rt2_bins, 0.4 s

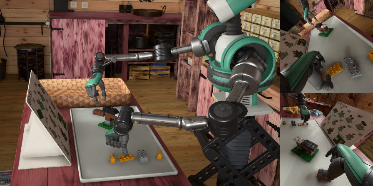R 608 -204 98, -30 21 -93, 57 82 1, 29, tips 16 16 124, 16 77 126, 6 44 74, -10 41 66, -22 39 60. L 510 229 38, -8 -3 -100, -32 95 -1, 27, tips 17 -18 106, 16 -76 108, 6 -43 74, -10 -40 66, -21 -39 60. Base. Camera 556 1507 711, -8 -95 -32, -100 7 4

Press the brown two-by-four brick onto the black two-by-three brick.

0 137 104 101 111 109 142 177 128 128 128 128 128 128 128 128 128 128 128 128 128 128 128 128 128 128 128 128 128 184 128 128 128 128 128 128 128 128 128 128 128 128 128 128 128 128 128 128
